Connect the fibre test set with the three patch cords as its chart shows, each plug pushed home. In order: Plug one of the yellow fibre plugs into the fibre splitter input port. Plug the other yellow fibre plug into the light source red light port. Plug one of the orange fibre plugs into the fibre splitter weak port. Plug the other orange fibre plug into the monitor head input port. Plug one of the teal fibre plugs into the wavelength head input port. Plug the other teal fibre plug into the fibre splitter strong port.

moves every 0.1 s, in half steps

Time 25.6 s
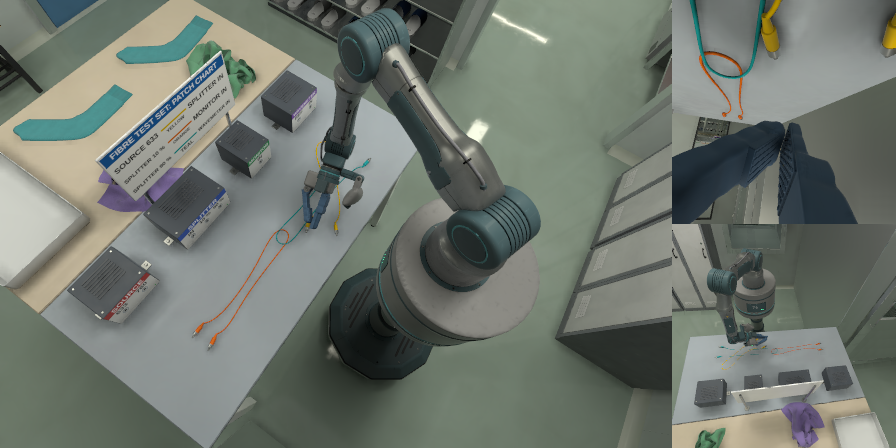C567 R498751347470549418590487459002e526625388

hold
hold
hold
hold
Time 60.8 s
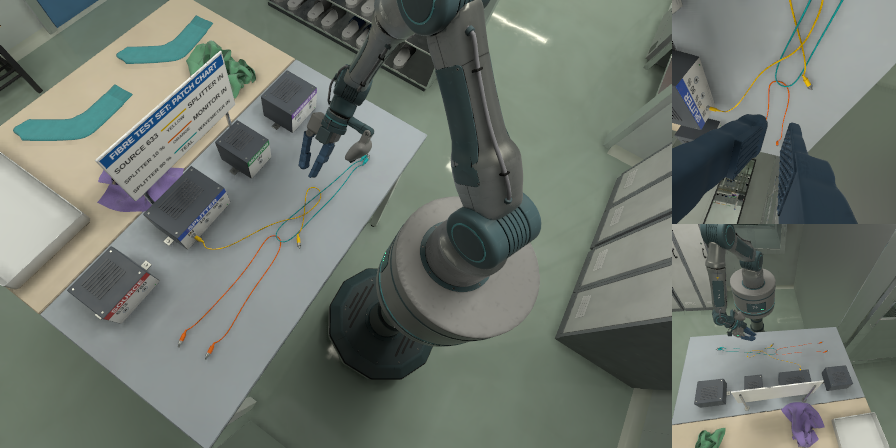C567 R496719373463577448581500442017e543583372

hold
hold
hold
hold
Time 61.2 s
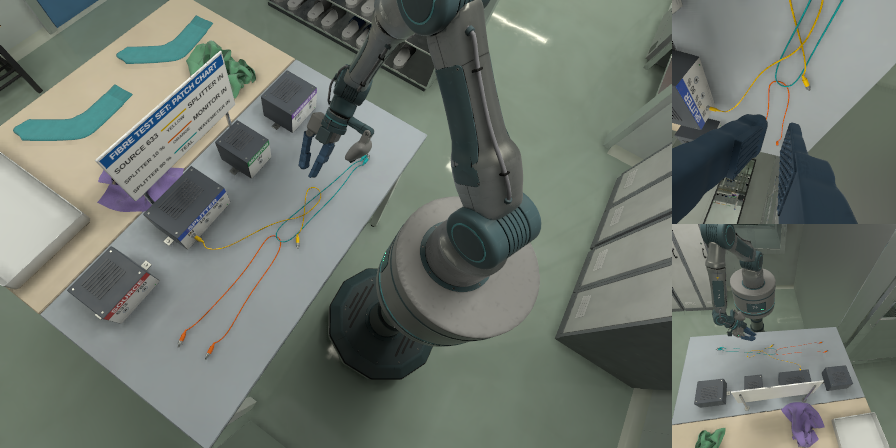C567 R496719373463577448581500442017e543583372

hold
hold
hold
hold
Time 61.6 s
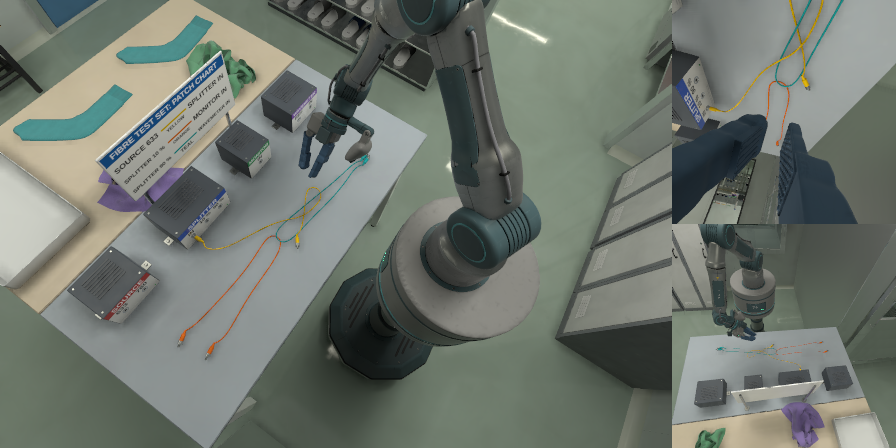C567 R496719373463577448581500442017e543583372

hold
hold
hold
hold
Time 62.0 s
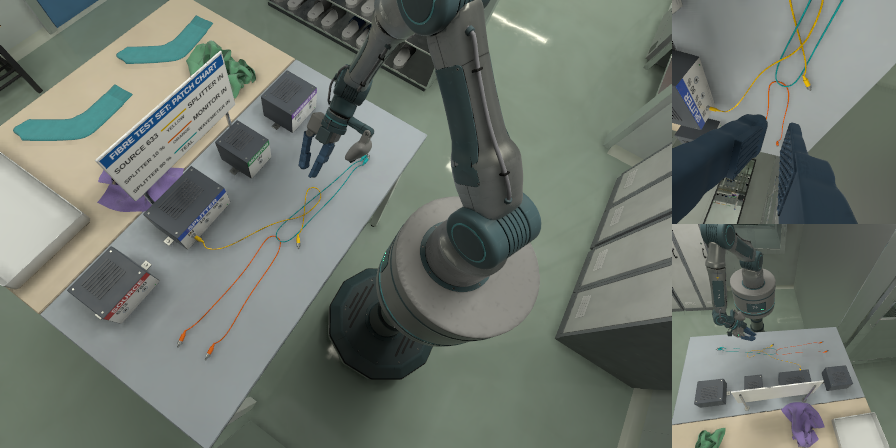C567 R496719373463577448581500442017e543583372

hold
hold
hold
hold
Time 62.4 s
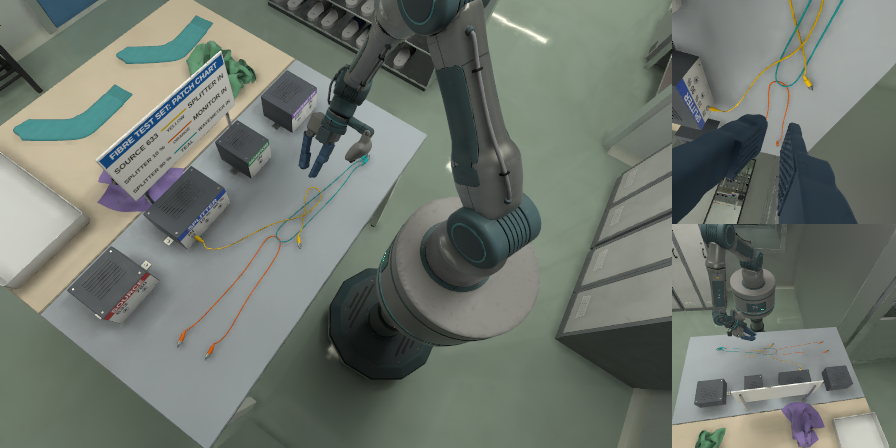C567 R496719373463577448581500442017e543583372

hold
hold
hold
hold
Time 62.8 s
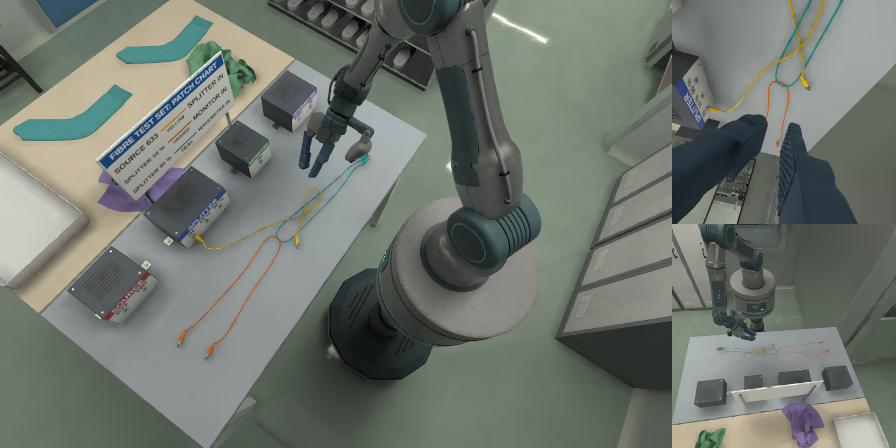C567 R496719373463577448581500442017e543583372

hold
hold
hold
hold
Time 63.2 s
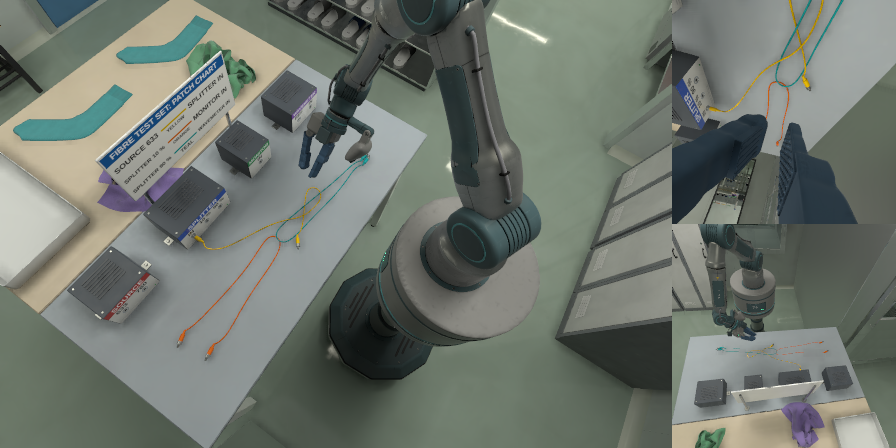C567 R496719373463577448581500442017e543583372

hold
hold
hold
hold
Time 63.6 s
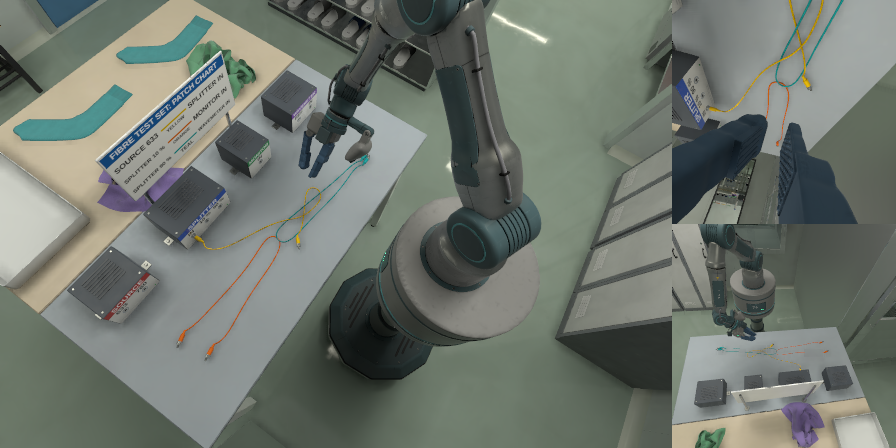C567 R496719373463577448581500442017e543583372

hold
hold
hold
hold
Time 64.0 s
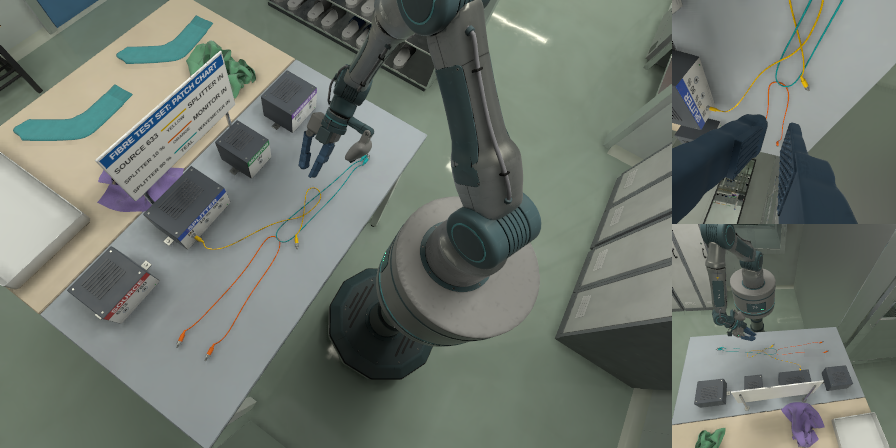C567 R496719373463577448581500442017e543583372

hold
hold
R497508490498494501500
R493524480494486502500
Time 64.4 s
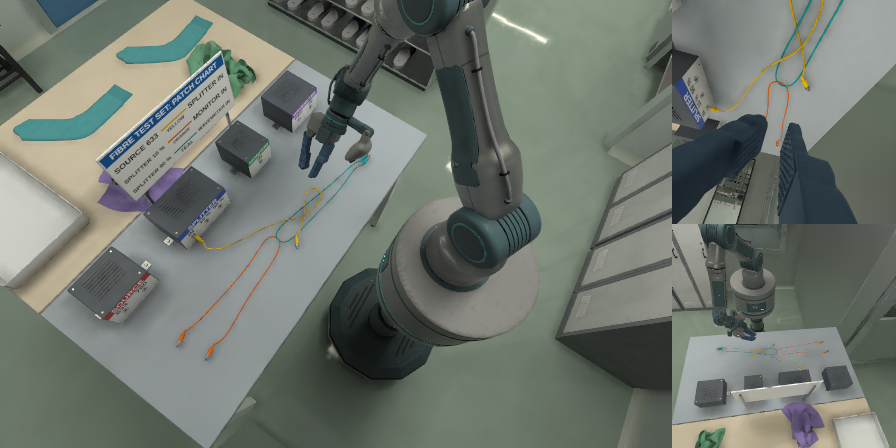C567 R496719372463577447582500443017e543584372

R487548465487474502500
R482568454481464500500
R482578446476456498500
R482578444473452496500
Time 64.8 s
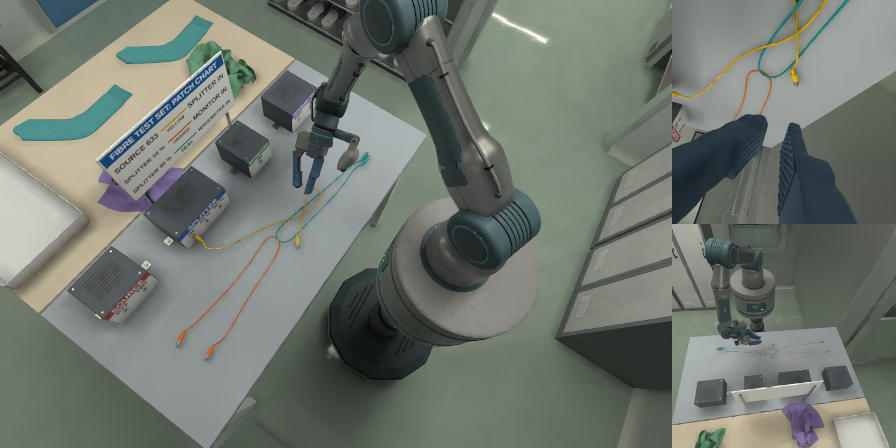C567 R493733364479568430594494465017e530601379

R486580443472450495500
R486582443474450492500
R487584444477456492500
R489580445482466491500
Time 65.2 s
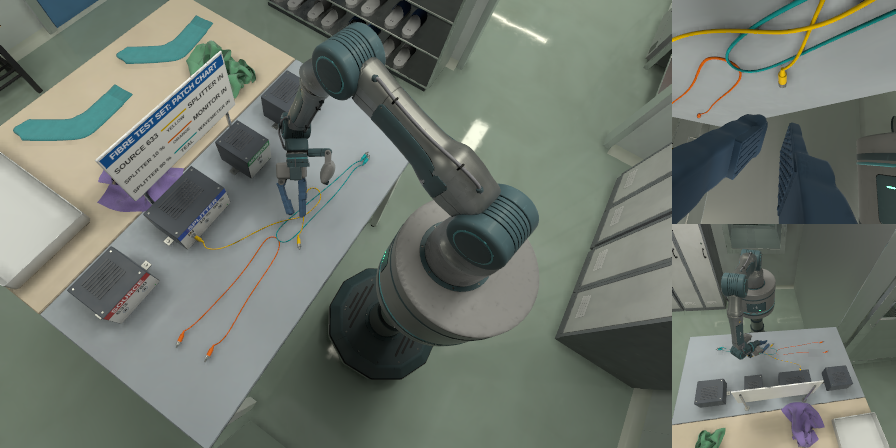C567 R489750353510553416599485503017e513630378

R496562456491480495500
R499538472
R501514488
hold
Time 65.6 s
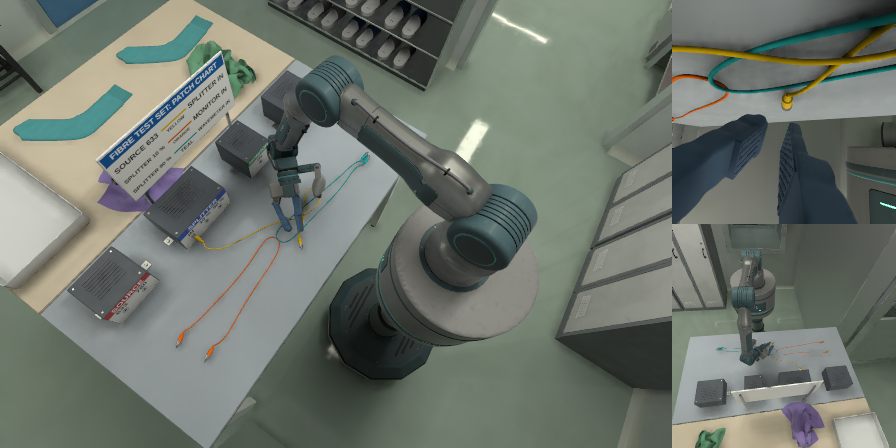C567 R489760346520549415598483513017e507642375

hold
hold
R502498498
hold
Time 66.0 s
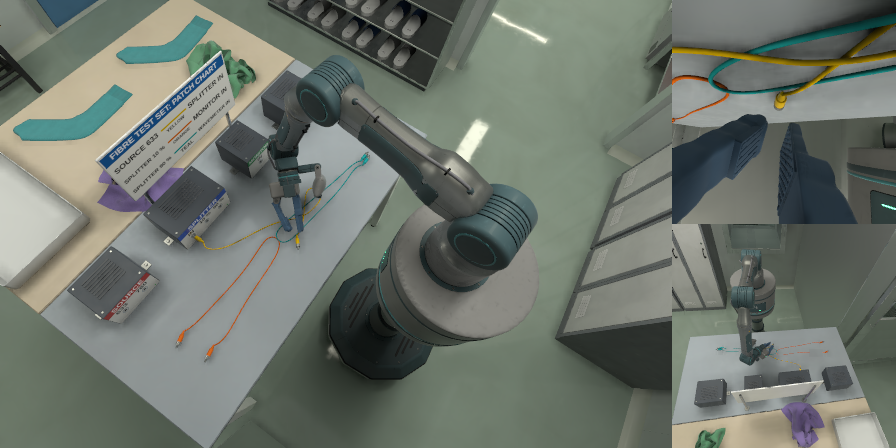C567 R489760346519550415598483512017e507642375

hold
hold
hold
hold
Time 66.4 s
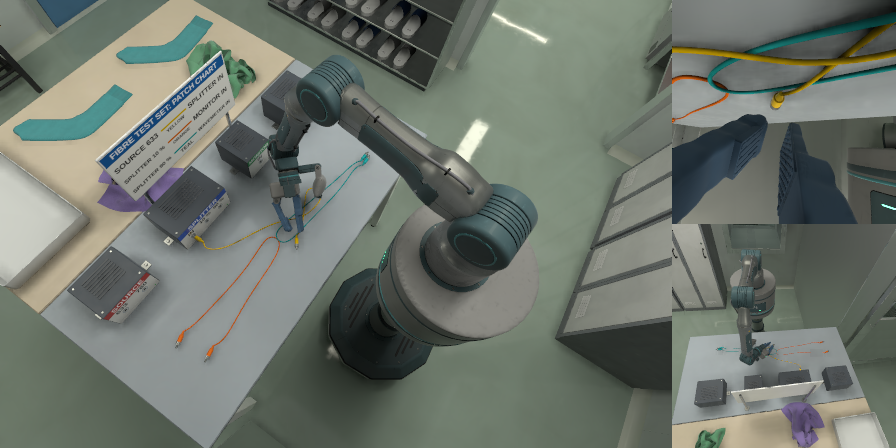C567 R489760346519550415598483512017e507641375

hold
hold
hold
hold
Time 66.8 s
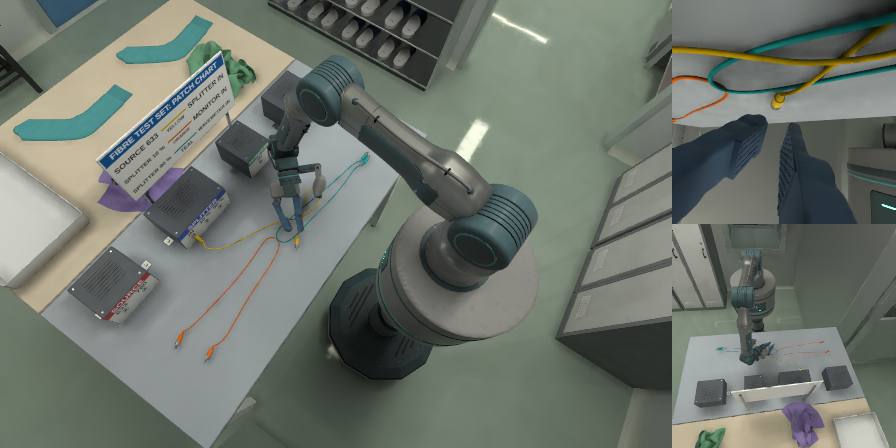C567 R489760346519550415598483512017e507641375

hold
hold
hold
hold
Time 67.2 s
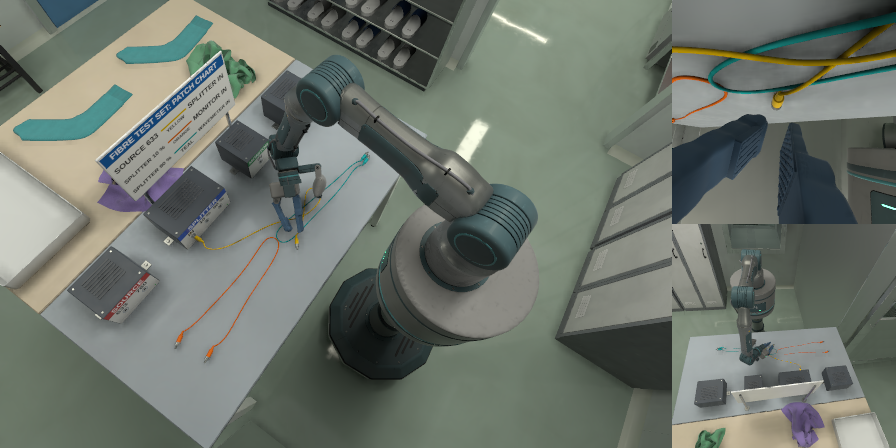C567 R489760346519550415598483512017e507641375

hold
hold
hold
hold
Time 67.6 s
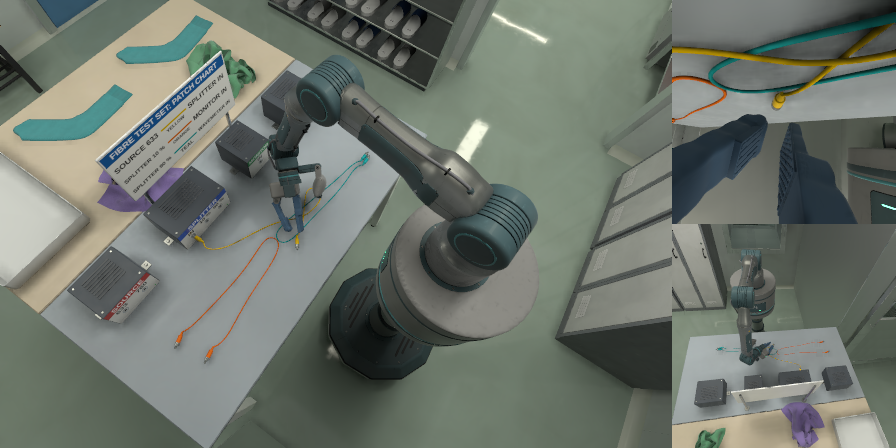C567 R489760346519550415598483512017e507641375

hold
hold
hold
hold
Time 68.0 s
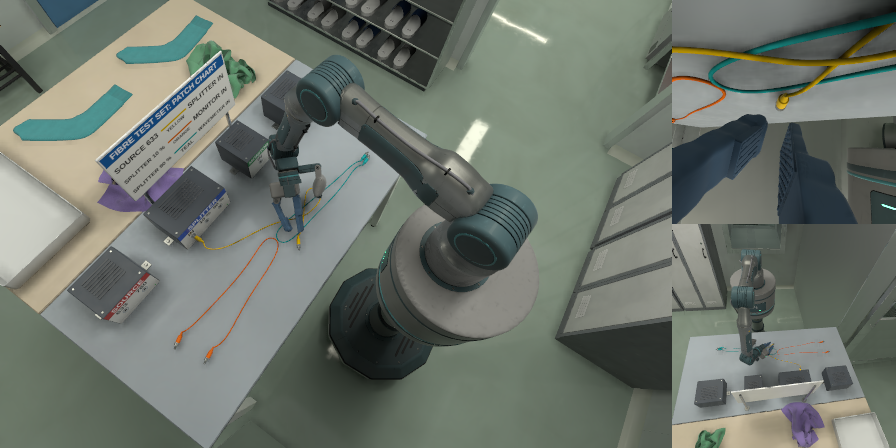C567 R489760346519550415598483512017e507641375

hold
hold
hold
hold
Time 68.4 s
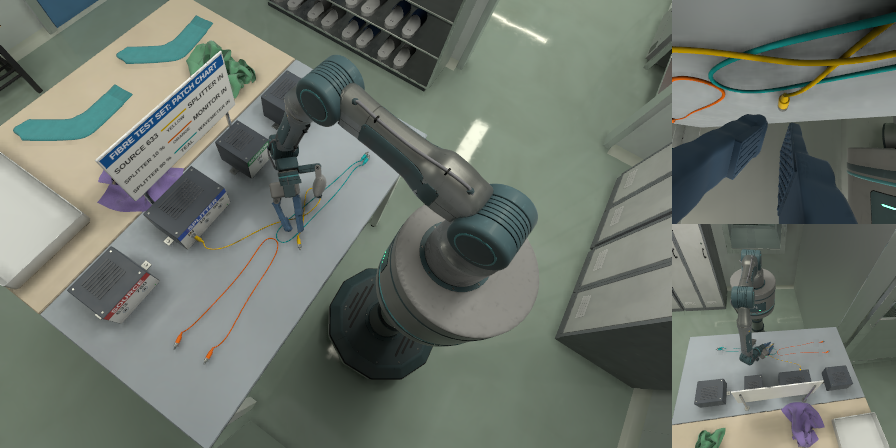C567 R489760346519550415598483512017e507641375

hold
hold
hold
hold
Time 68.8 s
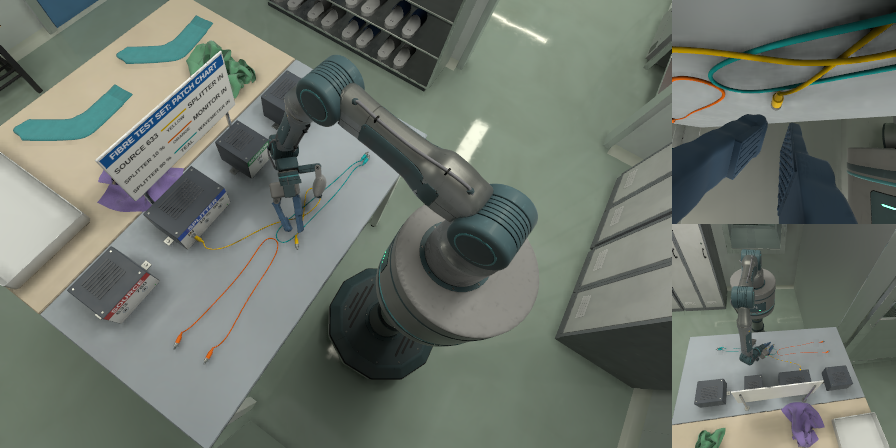C567 R489760346519550415598483512017e507641375

hold
hold
hold
hold
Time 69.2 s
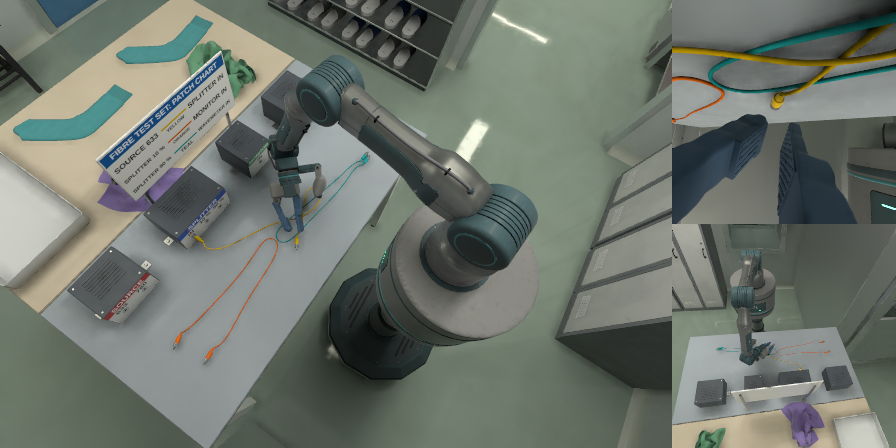C567 R489760346519550415598483512017e507641375

hold
hold
hold
hold
